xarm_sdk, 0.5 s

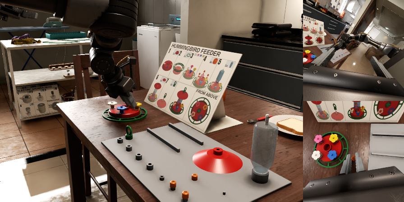R 650 -218 96, 57 0 -82, 0 -100 0, 14. L 443 97 411, 11 -99 -7, -92 -13 36, 110. Base. Camera -30 -921 422, 71 63 -31, 67 -75 0
right.set_servo_cartesian([650.0, -217.7, 96.4, 179.9, -34.7, 0.0])
right.set_gripper_position(104)
left.set_servo_cartesian([443.2, 96.8, 411.2, 101.1, -68.5, -3.9])
left.set_gripper_position(850)
base.move(0.0, 0.0, 0.0)

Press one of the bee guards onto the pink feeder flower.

right.set_servo_cartesian([716.2, -111.1, 100.4, 180.3, -34.8, 12.1])
right.set_gripper_position(3)
left.set_servo_cartesian([443.1, 97.1, 411.2, 101.0, -68.5, -3.8])
